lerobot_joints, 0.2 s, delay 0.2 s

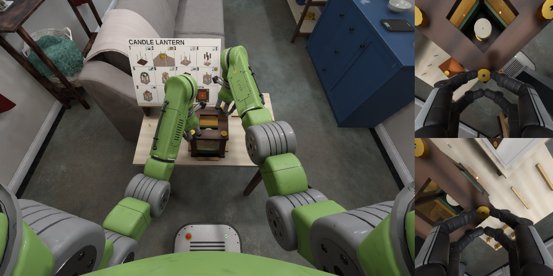R joints -11 22 59 17 139 120 -166, 615 -90 1012, 0 0 -100, 72 -69 0, 19, tips 18 -18 146, 18 17 146, -18 7 142, -18 -7 142. L joints -17 -3 50 71 105 165 161, 489 75 1012, 0 0 -100, -78 -63 0, 19, tips 18 17 146, 18 -18 146, -18 -6 142, -18 7 142. Torso joints 821. Base. Camera 102 0 1651, 50 0 -87, 0 -100 0
{"right_j1.pos": -11.5, "right_j2.pos": 22.2, "right_j3.pos": 58.7, "right_j4.pos": 16.6, "right_j5.pos": 138.8, "right_j6.pos": 120.4, "right_j7.pos": -165.8, "right_grip.pos": 15, "right_thumb_x.pos": 17.9, "right_thumb_y.pos": -18.5, "right_thumb_z.pos": 146.0, "right_index_x.pos": 18.4, "right_index_y.pos": 16.9, "right_index_z.pos": 145.6, "right_middle_x.pos": -18.4, "right_middle_y.pos": 6.8, "right_middle_z.pos": 141.8, "right_ring_x.pos": -18.4, "right_ring_y.pos": -6.9, "right_ring_z.pos": 141.9, "left_j1.pos": -17.0, "left_j2.pos": -3.3, "left_j3.pos": 50.4, "left_j4.pos": 71.5, "left_j5.pos": 104.7, "left_j6.pos": 164.7, "left_j7.pos": 160.9, "left_grip.pos": 15, "left_thumb_x.pos": 18.5, "left_thumb_y.pos": 17.4, "left_thumb_z.pos": 145.5, "left_index_x.pos": 18.4, "left_index_y.pos": -18.0, "left_index_z.pos": 145.8, "left_middle_x.pos": -18.4, "left_middle_y.pos": -6.0, "left_middle_z.pos": 141.6, "left_ring_x.pos": -18.4, "left_ring_y.pos": 7.4, "left_ring_z.pos": 141.8, "t1.pos": 821.3, "forward.pos": 0.0, "left.pos": 0.0, "turn_left.pos": 0.0}

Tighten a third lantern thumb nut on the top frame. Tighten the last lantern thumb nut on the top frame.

{"right_j1.pos": -12.5, "right_j2.pos": 21.6, "right_j3.pos": 55.3, "right_j4.pos": 23.1, "right_j5.pos": 136.5, "right_j6.pos": 124.4, "right_j7.pos": -132.9, "right_grip.pos": 3, "right_thumb_x.pos": 18.0, "right_thumb_y.pos": -7.6, "right_thumb_z.pos": 142.3, "right_index_x.pos": 18.4, "right_index_y.pos": 1.8, "right_index_z.pos": 140.0, "right_middle_x.pos": -18.4, "right_middle_y.pos": 2.3, "right_middle_z.pos": 140.5, "right_ring_x.pos": -18.4, "right_ring_y.pos": -2.1, "right_ring_z.pos": 140.2, "left_j1.pos": -16.2, "left_j2.pos": -3.6, "left_j3.pos": 54.9, "left_j4.pos": 65.2, "left_j5.pos": 111.6, "left_j6.pos": 157.3, "left_j7.pos": 132.5, "left_grip.pos": 3, "left_thumb_x.pos": 18.5, "left_thumb_y.pos": 7.2, "left_thumb_z.pos": 142.6, "left_index_x.pos": 18.4, "left_index_y.pos": -1.2, "left_index_z.pos": 140.5, "left_middle_x.pos": -18.4, "left_middle_y.pos": -2.3, "left_middle_z.pos": 140.3, "left_ring_x.pos": -18.4, "left_ring_y.pos": 3.0, "left_ring_z.pos": 140.5, "t1.pos": 821.4, "forward.pos": -0.1, "left.pos": 0.0, "turn_left.pos": 0.0}
